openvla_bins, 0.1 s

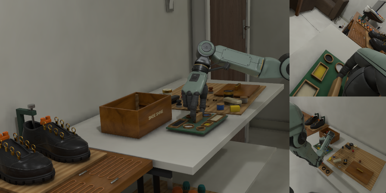R 208 69 1491, 6 97 24, -54 24 -81, 34, tips 19 20 149, 19 92 150, 8 53 77, -13 51 68. Base. Camera 481, -5 -97 -24

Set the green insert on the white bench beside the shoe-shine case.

128 130 128 128 128 128 41 128 128 128 128 128 128 128 128 128 128 128 128 128 128 128
